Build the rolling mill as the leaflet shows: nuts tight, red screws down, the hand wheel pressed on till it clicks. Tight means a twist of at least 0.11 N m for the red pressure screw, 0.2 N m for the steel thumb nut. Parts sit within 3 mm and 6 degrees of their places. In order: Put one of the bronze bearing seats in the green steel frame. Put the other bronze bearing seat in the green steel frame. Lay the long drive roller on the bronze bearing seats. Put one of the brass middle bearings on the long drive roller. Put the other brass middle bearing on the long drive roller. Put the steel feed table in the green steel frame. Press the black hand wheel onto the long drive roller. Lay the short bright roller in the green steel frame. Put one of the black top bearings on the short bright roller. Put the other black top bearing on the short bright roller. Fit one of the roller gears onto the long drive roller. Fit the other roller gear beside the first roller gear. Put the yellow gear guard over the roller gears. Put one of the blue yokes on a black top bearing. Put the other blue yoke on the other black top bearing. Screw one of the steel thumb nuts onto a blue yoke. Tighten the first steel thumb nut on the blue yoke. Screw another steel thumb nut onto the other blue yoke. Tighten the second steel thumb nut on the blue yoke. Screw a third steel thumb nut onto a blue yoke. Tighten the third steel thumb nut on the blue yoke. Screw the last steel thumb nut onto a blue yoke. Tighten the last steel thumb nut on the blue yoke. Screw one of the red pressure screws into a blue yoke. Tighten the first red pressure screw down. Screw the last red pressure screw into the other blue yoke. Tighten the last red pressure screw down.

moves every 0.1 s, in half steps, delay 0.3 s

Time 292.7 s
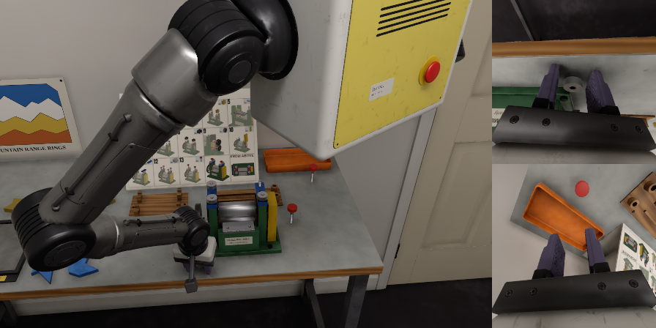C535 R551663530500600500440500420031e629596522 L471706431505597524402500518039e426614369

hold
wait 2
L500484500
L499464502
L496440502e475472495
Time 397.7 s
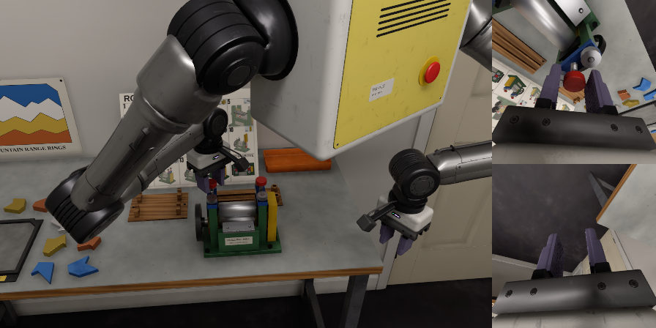C535 R578663408500600499437501578032e657598419 L478661455500600500432500427035e432621389

L502500501500398500500e554532478
L499500502502406501500
L500500500501442503500
L501500498499480502500
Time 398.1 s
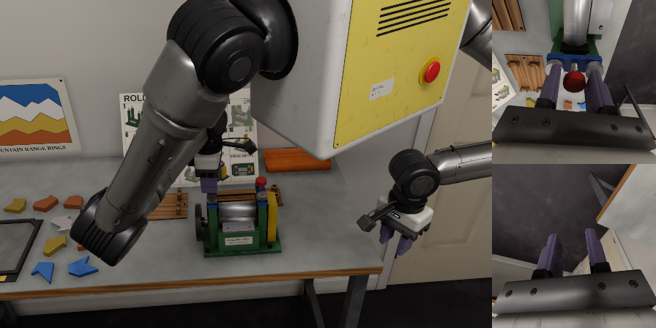C535 R578663408500600499437501578032e657598419 L478661455500600500504500400035e443628383

L499500502500498500500
hold
L501500498500500500465
hold
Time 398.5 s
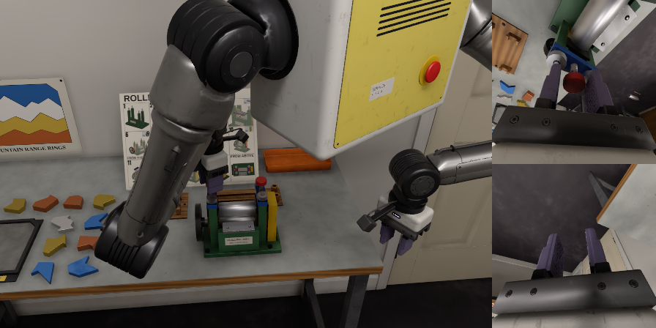C535 R578663408500600499437501578032e657598419 L479661455500600500548500412035e451632381

hold
hold
hold
hold
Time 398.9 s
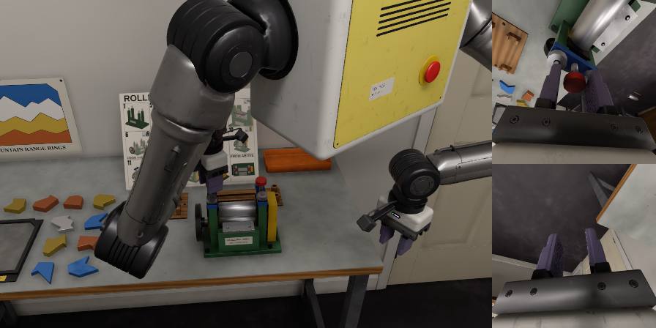C535 R578663408500600499437501578032e657598419 L478661455500600500549500413035e451632381

L499500502500508500500
L499500502500544500500
L499500502500584500500e445472519
L499500502500600500500
